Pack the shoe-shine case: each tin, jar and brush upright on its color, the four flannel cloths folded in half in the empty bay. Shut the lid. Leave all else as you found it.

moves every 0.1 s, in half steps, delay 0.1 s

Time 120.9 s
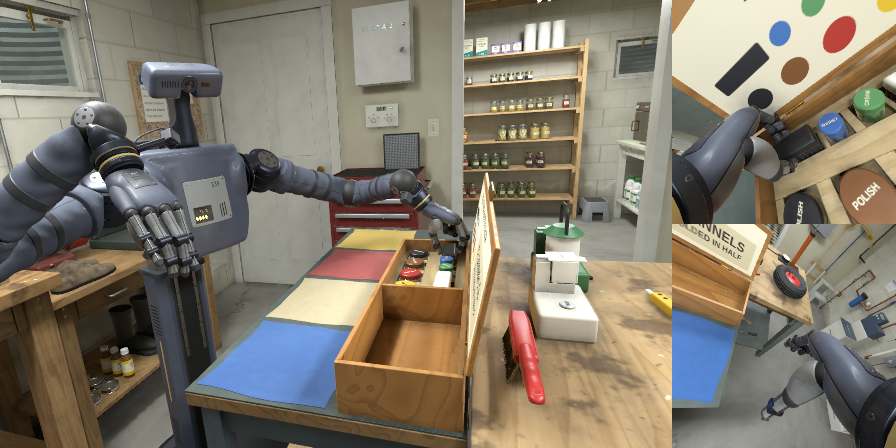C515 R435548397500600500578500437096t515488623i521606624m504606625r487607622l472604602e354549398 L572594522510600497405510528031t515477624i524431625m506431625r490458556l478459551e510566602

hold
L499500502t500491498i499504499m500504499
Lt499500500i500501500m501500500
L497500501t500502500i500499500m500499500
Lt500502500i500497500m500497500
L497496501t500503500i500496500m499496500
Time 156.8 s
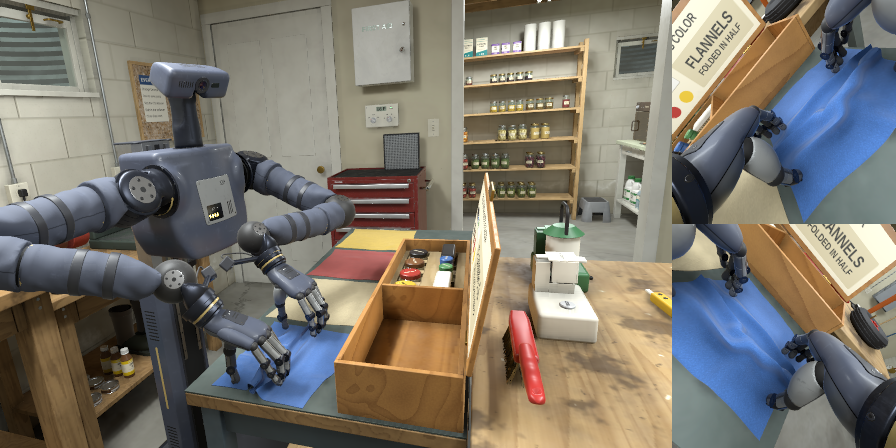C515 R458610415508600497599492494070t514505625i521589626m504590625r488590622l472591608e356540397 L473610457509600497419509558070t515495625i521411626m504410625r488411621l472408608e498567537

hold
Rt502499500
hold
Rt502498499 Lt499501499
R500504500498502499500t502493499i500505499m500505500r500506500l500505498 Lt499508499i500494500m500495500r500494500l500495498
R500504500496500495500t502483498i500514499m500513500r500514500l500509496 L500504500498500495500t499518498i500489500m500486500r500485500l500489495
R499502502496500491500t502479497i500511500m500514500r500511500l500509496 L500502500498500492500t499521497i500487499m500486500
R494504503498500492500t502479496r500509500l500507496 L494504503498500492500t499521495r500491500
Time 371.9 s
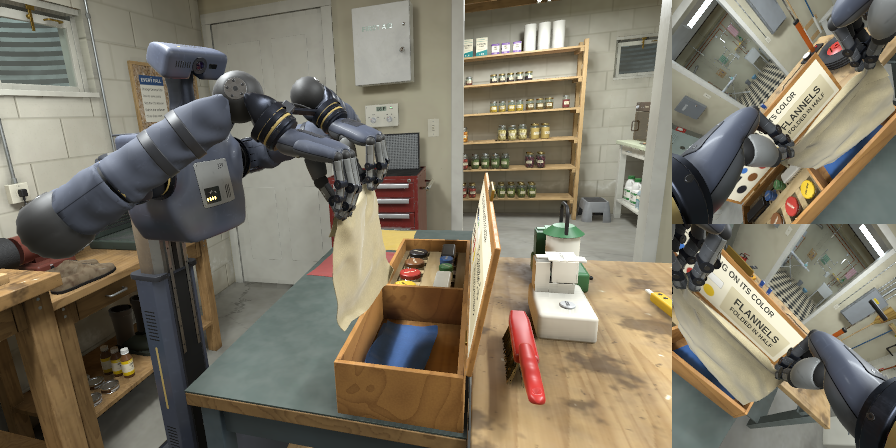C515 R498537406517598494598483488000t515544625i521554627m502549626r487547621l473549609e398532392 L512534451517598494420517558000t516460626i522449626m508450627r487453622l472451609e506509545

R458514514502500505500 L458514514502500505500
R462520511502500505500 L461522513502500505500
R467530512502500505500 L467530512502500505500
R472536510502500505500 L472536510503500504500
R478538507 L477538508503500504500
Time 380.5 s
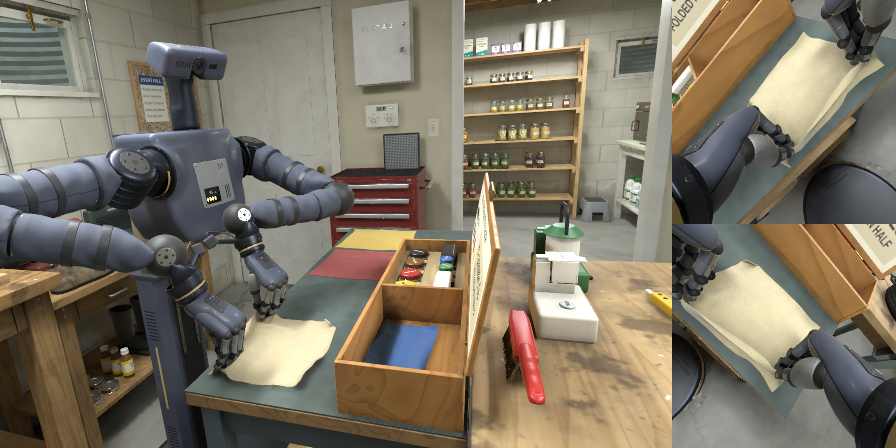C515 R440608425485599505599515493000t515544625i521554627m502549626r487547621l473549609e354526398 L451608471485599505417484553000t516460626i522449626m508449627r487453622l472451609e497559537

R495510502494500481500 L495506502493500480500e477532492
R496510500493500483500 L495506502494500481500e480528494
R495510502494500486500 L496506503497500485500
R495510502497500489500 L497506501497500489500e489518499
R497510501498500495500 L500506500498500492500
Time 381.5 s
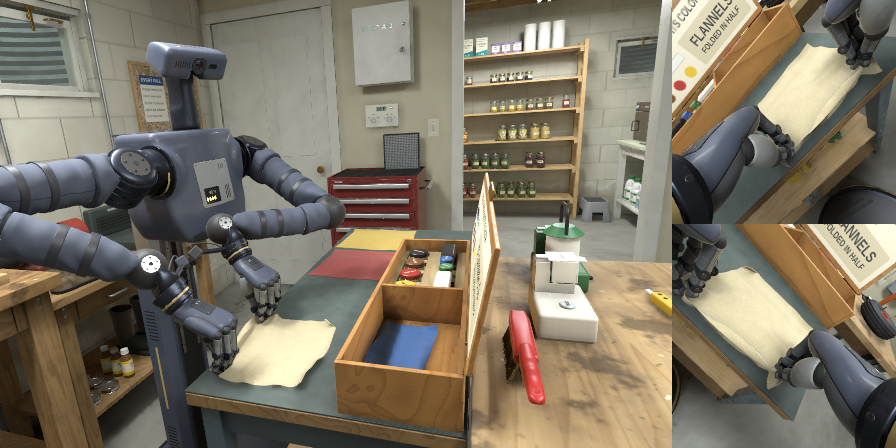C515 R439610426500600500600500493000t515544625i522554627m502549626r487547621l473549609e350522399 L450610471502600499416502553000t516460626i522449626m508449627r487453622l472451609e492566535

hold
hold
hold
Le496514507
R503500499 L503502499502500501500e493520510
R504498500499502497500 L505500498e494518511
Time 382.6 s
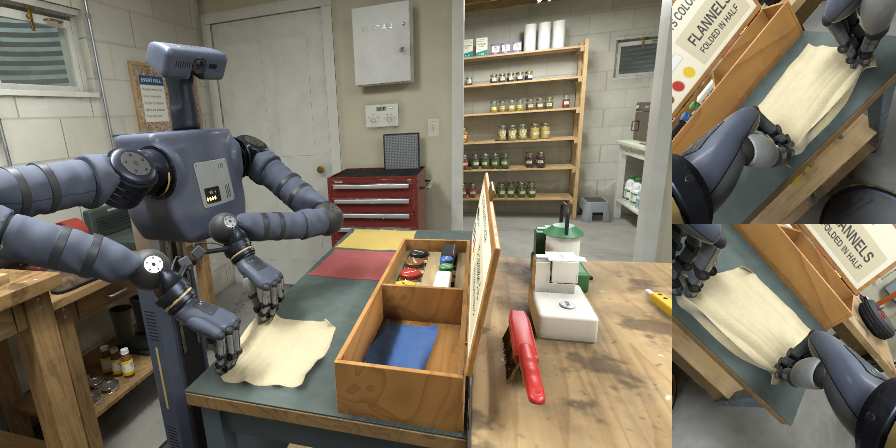C515 R442610425501600500600499492000t515544625i522554627m502549626r487547621l473549609e351524399 L452610471501600501416500554000t516460626i522449626m508449627r487453622l472451609e489572539

R511502497 L513504498
R511502497 L511506497
R509504496 L511504497500500500500
R509504496 L510504498
R506502497 L510504498
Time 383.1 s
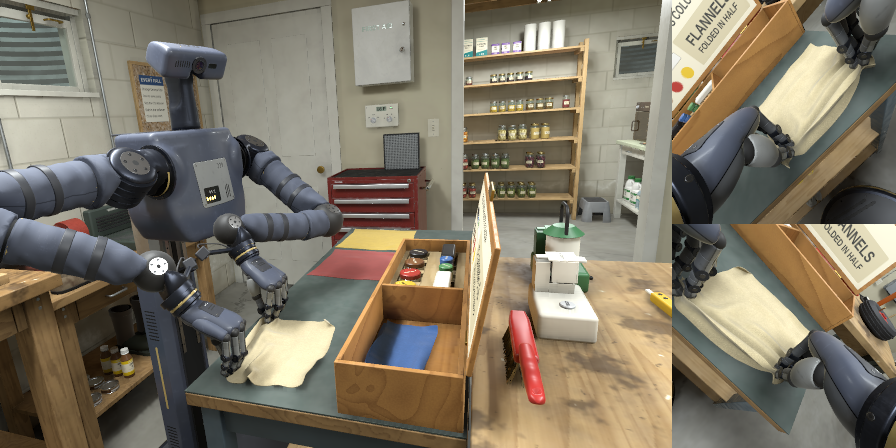C515 R444610424501600500600499492000t515544625i522554627m502549626r487547621l473549609e353526398 L455610470500600500416500554000t516460626i522449626m508449627r487453622l472451609e490573540

R504502497
R504502497 L506506501
hold
L504504500
hold
Rt504536481i497476489 Lt504462480
R504502497t503523489i498488495m502497496r500506501l498506501 L506504501t502474488i498511495m496505496r500494501l498494501
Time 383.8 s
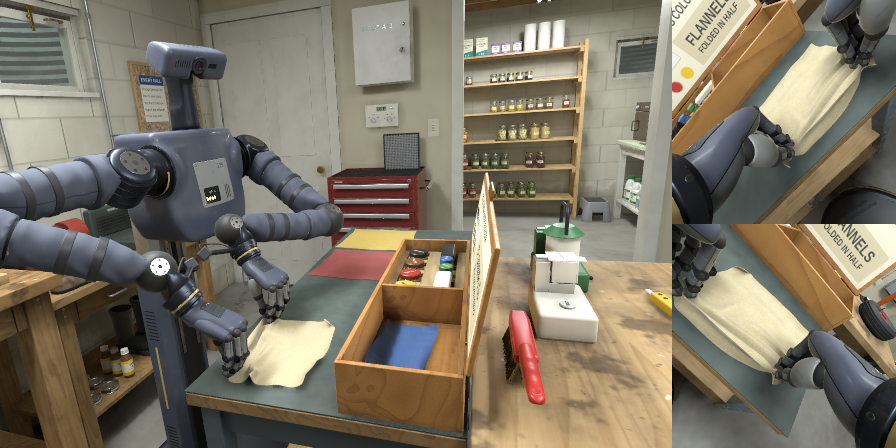C515 R445610424501600500600499492000t515544625i522554627m502549626r487547621l473549609e353526398 L455610470500600500416500554000t516461626i522449626m508449627r487453622l472451609e490573540

R505502498t500497498i499504499m502512500r499514501l498515501 L507506499t500499497i499493500m497491499r499484501l498483502
R506502497t500482500i499515500m501519500r499523501l499523501 L508506498t499518499i500480499m498483499r499477500l500476501
R506502497t500474499i500518498m501520499r500517500l501521499 L508502498t499522500i499481500m499480499r500484499l501482499
R507502499t500476500i500517498m501516499r501509499 L507500499t499521500i499479499m499484500r501492499
Rt500489500i500507499m501508500r501507499 L505502498t500508500i499489500m499492500r501494499l501495499
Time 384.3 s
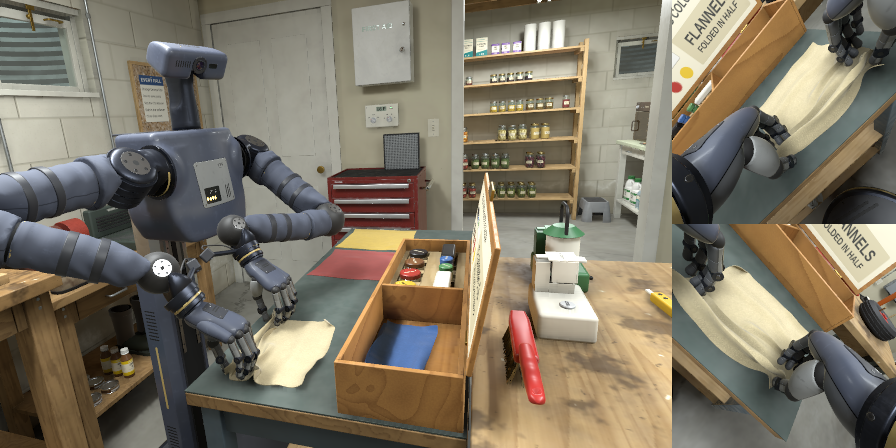C515 R446611423501600500600499492028t515526624i521570626m503569625r487569622l472573610e354527398 L457611469501600501416500554031t515476625i522431626m505431625r487431622l471428610e491573541

R504500500m501503500 L505500498i500498500m499498500
R505500498r500504500 L505500498t500499500
R505502498t500501500m500499500 Li500503500
R505504498 L503500499
R505506498 L505502498
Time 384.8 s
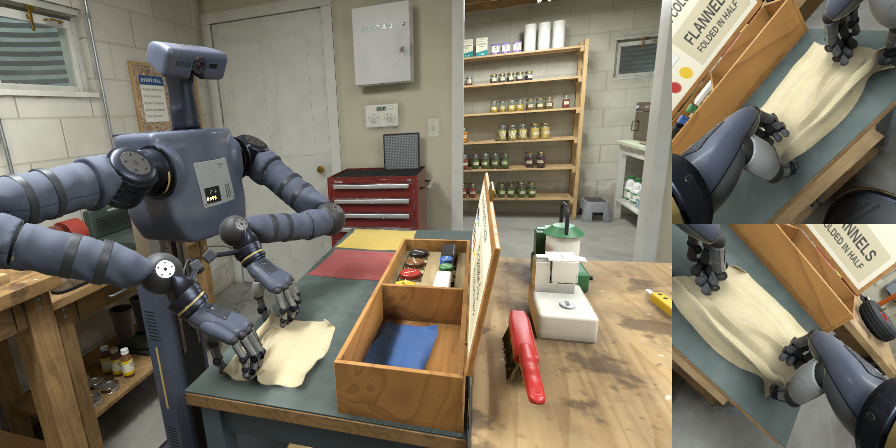C515 R447611423501600500600499492040t515518625i521574625m504573625r487574621l472576609e355529397 L458611469501600501416500554039t515480624i521427625m504427625r487426621l472425609e491572542

R505508498t500502500 L505504498
R506508497t500504500 L506502497
R506506497 L506502497
Rt500506499i500498500m500499500r500494500l500494500 L505504498
R504504497t500511498i500496499m500498499
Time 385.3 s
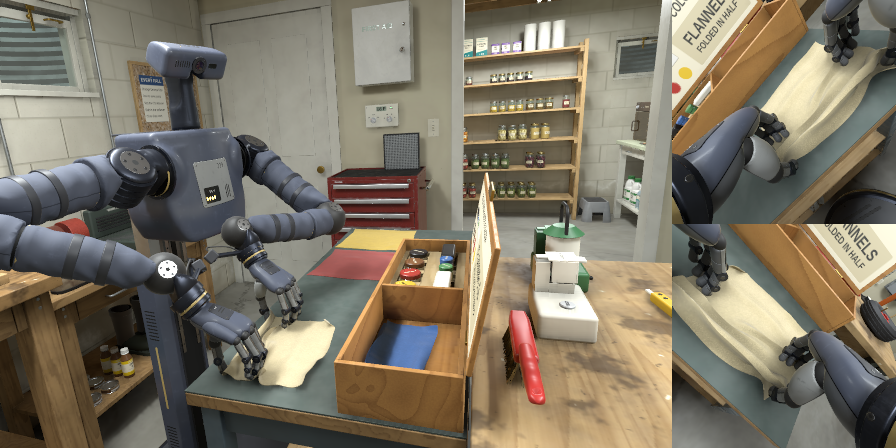C515 R448611423501600500600499492042t515516625i521573625m504573625r487573621l472575609e356530397 L459611469501600500416501554038t515480624i521428625m504428625r487426621l472425609e491572542

Rt500512498i500496499
Rm500498500r500498500 Li500499500
Rt500505499i500499500r500499500l500499500 Lm501498500
Rt500502500r500498500l500498500 Li500498500
Rt500500501
Rr500498500l500498500 Lm500498501
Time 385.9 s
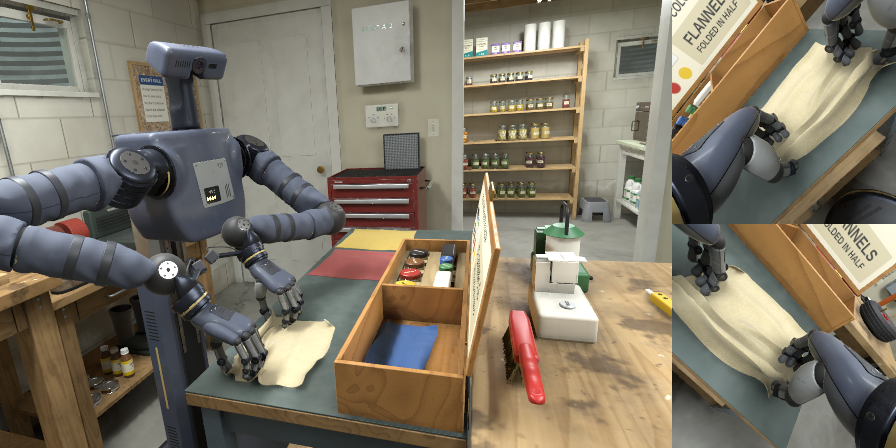C515 R449611423501600500600499492031t515524624i521569625m504570625r487566621l472568609e356530397 L459611469501600500416501554038t515480624i521427625m505427625r487426621l472425609e491572542

Li500498501
Rt500499500i500500501m500499500r500499500l500498500
R501506498r500499500 L502504501i500498501
L503506499
Rr500499500 Li500497500m499499501
hold
L502508501
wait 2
Rt500499501i500501500r500501501l500501500 Lt500506500i500491500m500491500r500494500l500493500
R501506498t500491501i500509501m500508501r500510502l500507501 L504506500t500517500i500480500m499481500r500486500l500485499
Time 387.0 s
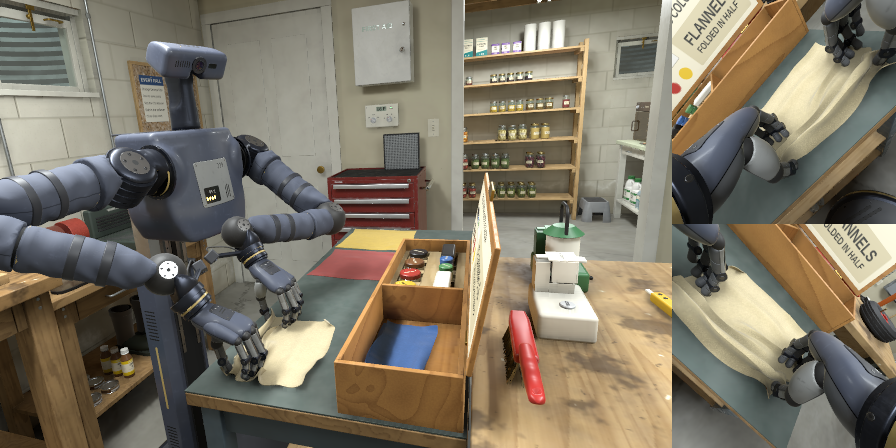C515 R449611423501600500600498492031t515524624i521569626m504569625r487564621l472567609e356530397 L459611469501600500416501554039t515480624i521426625m504426625r487425621l472423610e491572542

Rt500480501i500520500m500518501r500522502l499523500 L508506498t500529499i500469498m500473500r500479500l501482498
R502508496t500474501i500525500m500524501r500526500l497528497 L511508497t500529498i500469497m500470498l501487497
R502508496500502500500t500473500i500520499m500521500l500521496 L511508497t500511499i500476495m500476497r500490500
R499508497t500473498i500510499m500516498r500513498l501510496 L511506497t500498500i500501500m500479497l500496499
Rt500475496m500507498 L509504496i500510502m500487498
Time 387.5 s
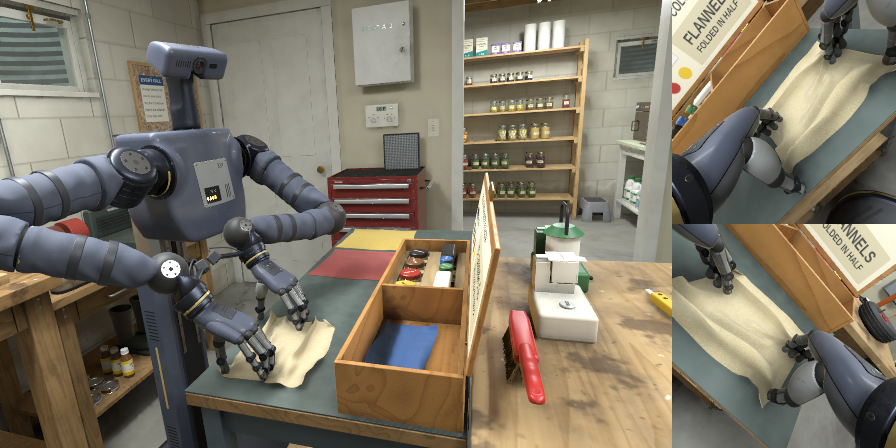C515 R450611423502600499600498492070t515509626i521595626m504594626r487591623l471595607e357530397 L461612468501600500416501554096t515508623i521391622m504397623r487404622l473405607e492572543

R497510496t501478496 L507504495t500495501i500512503m500495500
Rt501484496m500501500 L506504497t500495501i500508502m500508503
R501504498i500499500m500500501 L507504499t500495501i500506502m500514503
R503506499500500500500t500507502i500498500m500498501r500496500l500499500 L507506499t500494501i500506501m500514502
R504506497t499516504i500496501m500496501r500494500l501495502 L505506498i500505501m500513501
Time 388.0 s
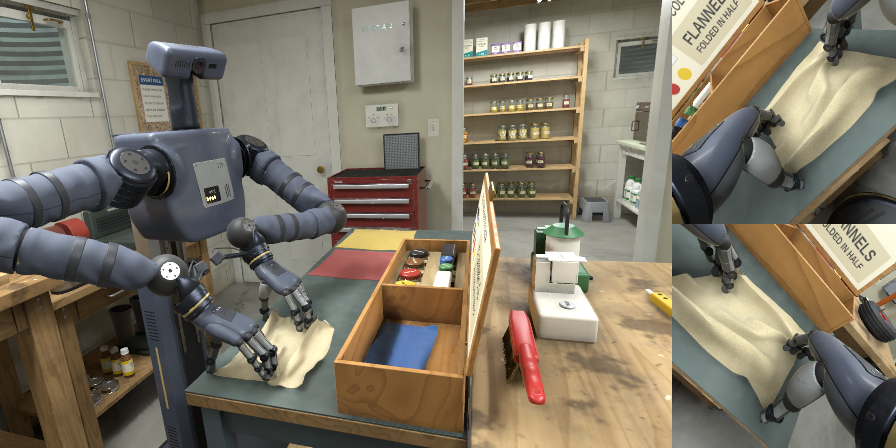C515 R450612422503600499600497492096t516485622i521596625m505598624r487596622l472597606e357531397 L463612467501600500416501554089t515504624i521403625m504395624r487403622l473404607e493572543

R501508498t499521504i500494501m499495501 L505506498t500494501m500504502r500502500l499500500
R501508498l500496502 L507508499t500490501i500504501m500503501r500503500l499501501
R502508496t500512502i500498500m499497501 L507508499t500489501i500504501m500502501r500503500
R505508496t501508501r500499500 L507508499t500493500i500502500
Rt500505501i500501500 L510508498t500496500r500501500
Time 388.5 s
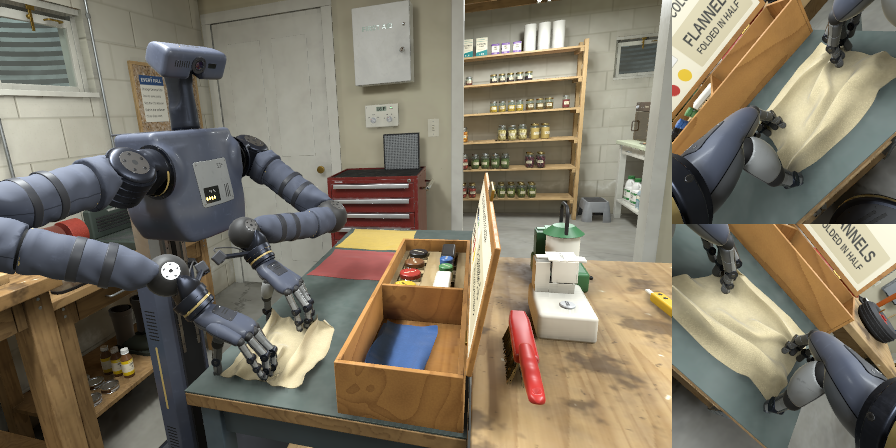C515 R450612422502600499600498492081t515497625i521591626m504596625r487591622l472592608e357531396 L464612467501600500416501554079t515498625i521407626m505401625r487406622l472406607e493571544

Rt500504500i500502499r500499500l500499500 Lr500502500l500501500
R502508496t500503500r500499500 L504506500m499500500r500503500l501502501
Rt500502500 L504506500
Rt500503500r500498500l500499501 Lt500499500
Rm500498500
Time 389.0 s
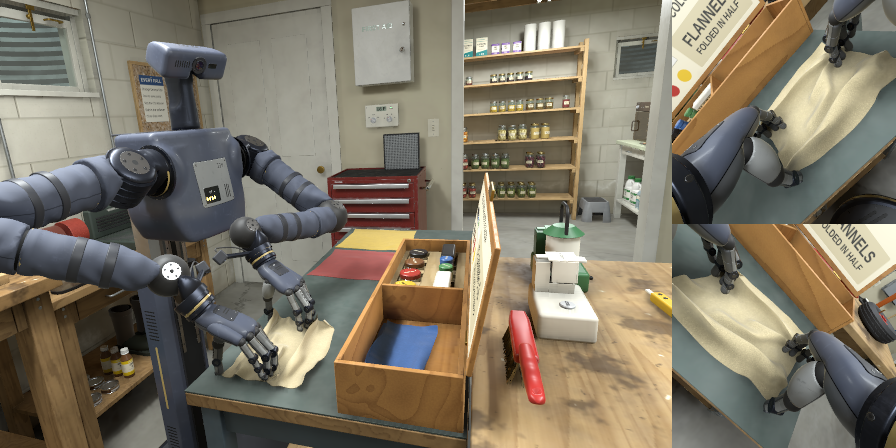C515 R451612422503600499600497492082t515496624i521593625m504594625r487589622l472591608e357531396 L465612467501600500416501554077t515497625i521408626m505402625r487409622l473408608e493571544

Lr500501500
R501504498i500499500r500499500l500499500 L504504500
R501498498r500499500l500499500 L503498499
R500490500l500499500 L502490501l500501500
R501478503500500500500t500502500i500499500m499498500r500498500l500499500 L498478499
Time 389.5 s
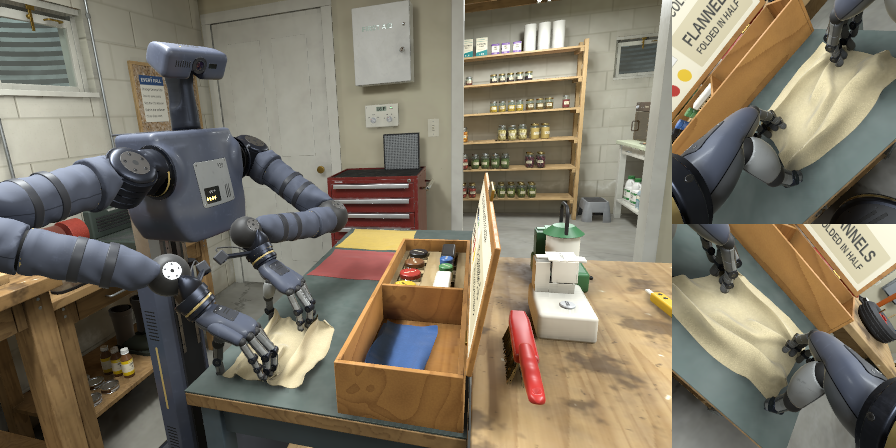C515 R451611422502600499600498492078t515499624i521592625m505593625r487587622l473589609e357531396 L465611467501600500416500554076t515496625i521408626m504402625r487410622l473408608e493571544

R501468503t500501500i500501500m499501500r500504500l500501500 L496468500t500507499i500495499m500502500r500493500l499494498
R499468502t500498500i500504500m500504500r500510500l500508497 L497468501t500507500l500495498
R499474502t500497500 L500474500
R502482501i500503500l500506498 L500482500t500502500i500499500l500498499
R501488498m500501500l500501500 L500488500l500499500
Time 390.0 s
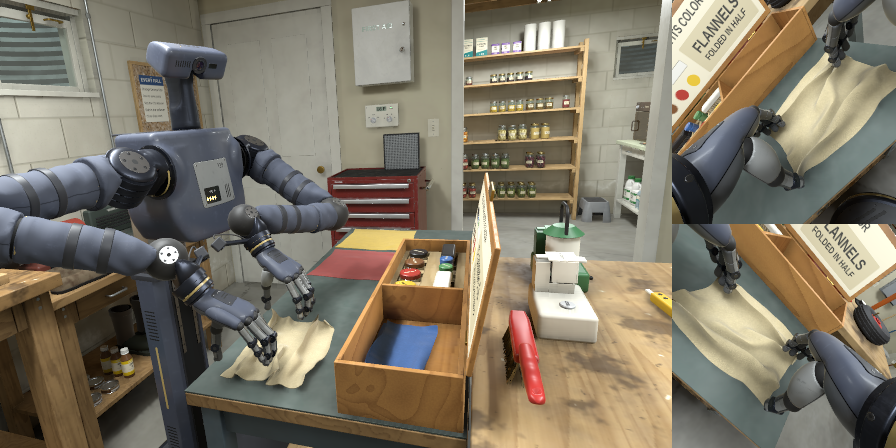C515 R451603422502600499600498492083t515498624i521596625m504596625r487597622l473596606e355528397 L465603467501600500416500554085t515503624i521403625m504404625r487403622l473404606e494569542

Rl499500500
Rl499500500 L500498500
hold
Rl500503499
R502500501t500506500i500494500m500495500r500495500l500494502 Lt500494500i500506500m500505500r500505500l500504502
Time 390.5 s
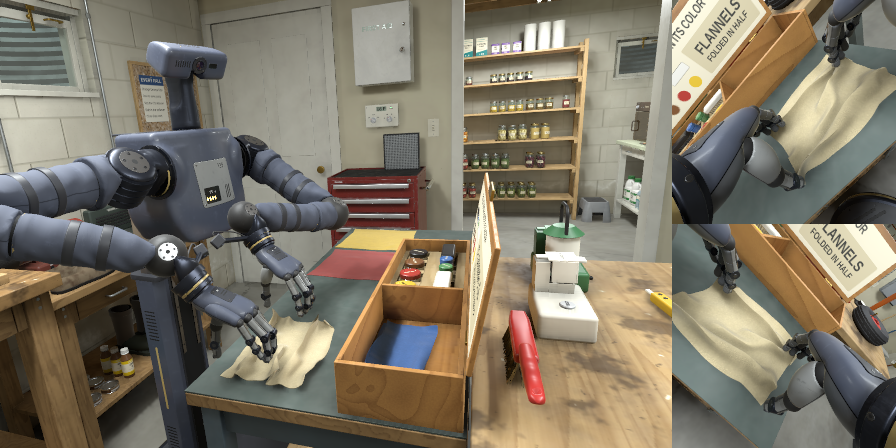C515 R451603422502600499600498492084t515497624i521596625m504596625r487597622l472595607e355527397 L465603466501600500416500554084t515503624i521404625m504404625r487403622l472403606e494568541

R503498499l500495502 L503500499
R505498498t500506500i500494500m500495500r500495500l500497501 L506498497t500495500i500506500m500505500r500505500
R509498496501500503500t500505500i500494500m500495500r500495500l500494501 L510496494501502503500t500495500i500506500m500505500r500505500l500504501
R512498495t500505500i500494500m500495500r500495500l500495501 L513496493t500495500i500506500m500505500r500505500
R516496495501500503500t500505500i500494500m500495500r500495500l500498500 L516496491t500495500i500506500m500505500r500505500l500506501
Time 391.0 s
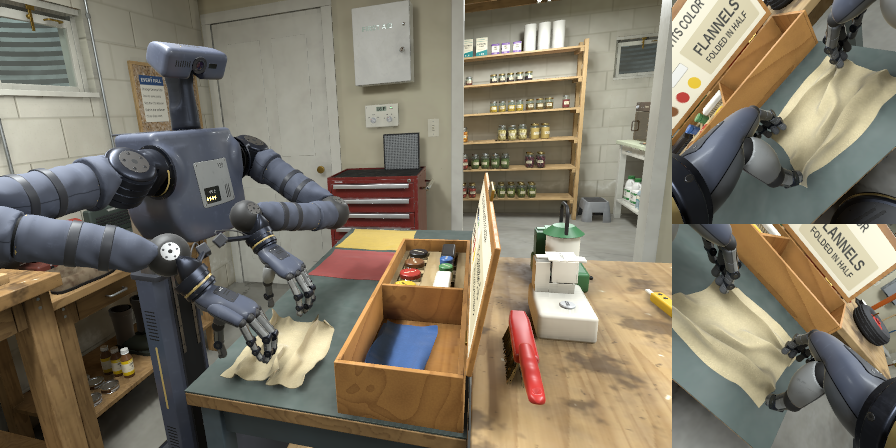C515 R452602421501600500600499492068t515505624i521587625m504589625r487590622l473586610e356528397 L466602465500600501416499554069t515496624i521412625m504411625r487410622l473409608e494568542

R519494494t500505500i500494500m500495500r500495500l499502499 L520496488501500503500t500495500i500506500m500505500r500505500l500507501
R518496492500500504500t500505500i500495500m500495500r500495500l499503498 L520496488501502503500t500495500i500506500m500505500r500505500l500507500e509488500
R518496492t500505500i500495500m500495500r500495500l499503498 L518496487501502503500t500495500i500505500m500505500r500505500l500505500
R520494493501500503500t500504500i500495500m500495500r500495500l499503498 L520496488501502503500t500495500i500505500m500505500r500505500l500504500
R520496493501500503500t500504500i500495500m500495500r500495500l499508498 L518496487501502503500t500496500i500505500m500505500r500505500l500505500
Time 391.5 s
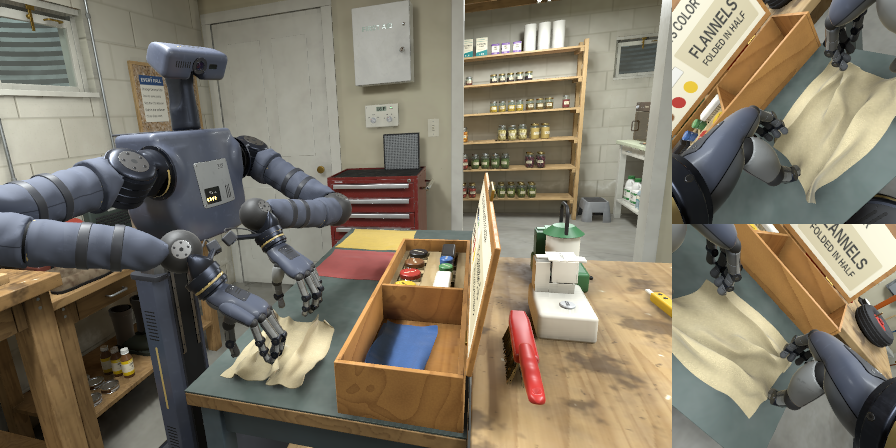C515 R458601419498600500600502492052t515513624i521578625m504581625r488581622l474582611e361533395 L472601462497600502417496555052t515487624i521422625m504419625r487419622l472419609e496565542

R520498493500500504500t500504500i500495500m500495500r500495500 L520496488t500496500i500505500m500505500r500505500l500505500
R521498491500500504500t500504500i500495500m500495500r500495500 L518498487501502503500t500496500i500505500m500505500r500505500l500505500
R523498492t500504500i500496500m500495500r500495500 L520500488t500496500i500504500m500505500r500505500l500505500
R523500492501500503500t500504500i500496500m500495500r500495500 L520500488501500503500t500496500i500504500m500505500r500505500l500505500
R521500491500500504500t500504500i500496500m500495500r500495500 L520500488501500503500t500496500i500504500m500505500r500505500l500505500
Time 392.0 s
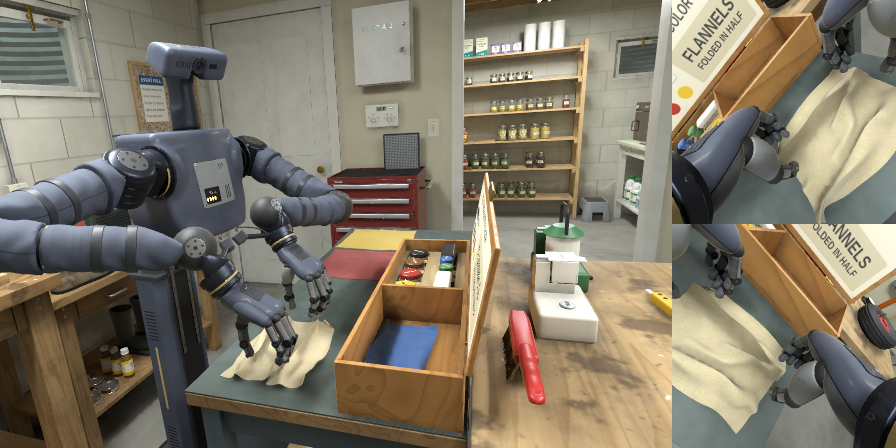C515 R464601417494600501600506492039t515519624i521571625m504573625r488574622l473590609e366537394 L477600458495600503417494556039t515482624i521429625m504427625r487426622l472427609e497564542

R522502493t500504500i500496500m500495500r500495500 L520502488502502501500t500496500i500504500m500505500r500505500l500505500
R522504493499500502500t500504500i500496500m500495500r500495500 L520504488502502501500t500496500i500504500m500505500r500505500l500505500
R521504491501500503500i500496500m500495500r500495500 L518504487501502503500t500496500i500504500m500505500r500505500l500505500
R521504491501500503500t500504500i500496500m500495500r500495500 L520504488501500503500t500495500i500504500m500505500r500505500l500505500
R518504492498500504500i500496500m500495500r500495500 L519504490501500503500t500495500i500504500m500505500r500505500l500505500
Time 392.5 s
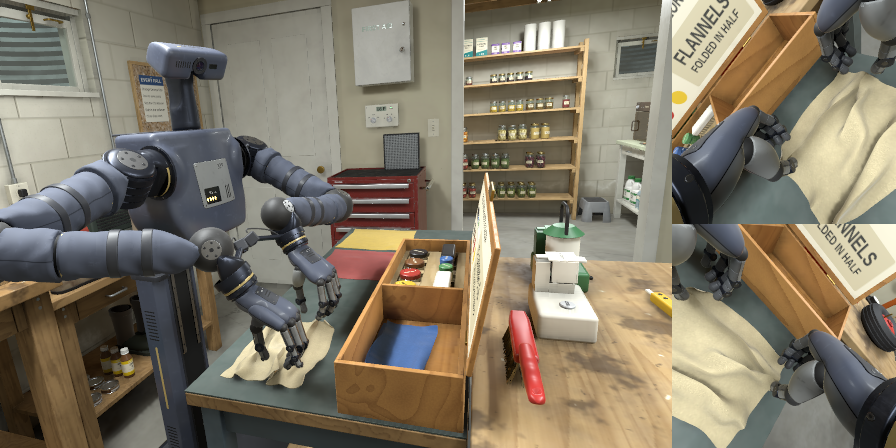C515 R469602414491600501599509492027t515524624i521565625m504565625r488566622l472590609e373541394 L483601455493600505418491557026t515476624i521435625m504435625r487434622l472435609e497563541

R517504493t500504500i500496500m500495500r500495500 L516506491t500495500i500504500m500505500r500505500l500505500
R514504494499500502500t500504500i500496500m500495500r500495500 L513504493502502501500t500495500i500504500m500505500r500505500l500505500e504490497
R509502496t500504500i500496500m500495500r500495500 L509502496t500495500i500505500m500505500r500505500
R505502498t500504500i500495500m500496500r500495500 L506500497t500495500i500505500m500504500r500504500
Rt499504500r500497500 Lt500495500m500503500
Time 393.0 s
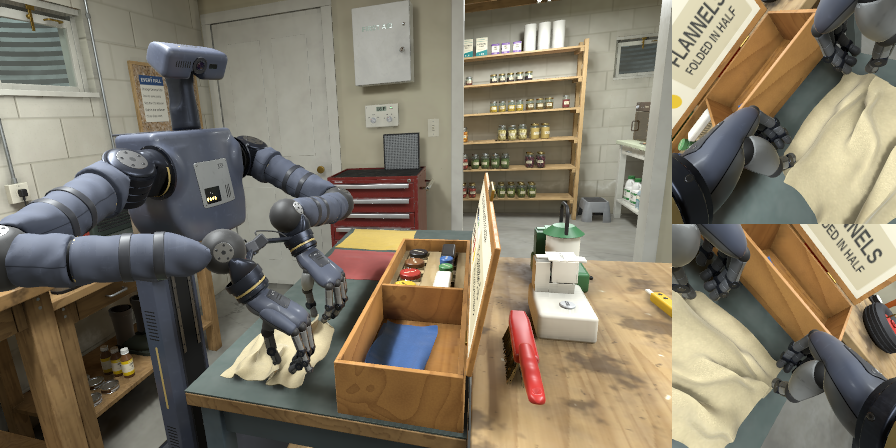C515 R473602413490599501599510492015t516529624i521559625m504559625r488559622l472590609e376543394 L486602453492599506419490558013t515469624i521441625m504442625r487441622l472441609e498562540

R500500500t499504500 Lt500495500
Rt500504500 L500500500t500497499i500502499
R500500500502500501500t500504500 Lt499499500i500501500
Rt500504500 Lt500497499i500501500m500501500
Rt500503499i500498500m500499500 Lt500492498i500503499m500502499
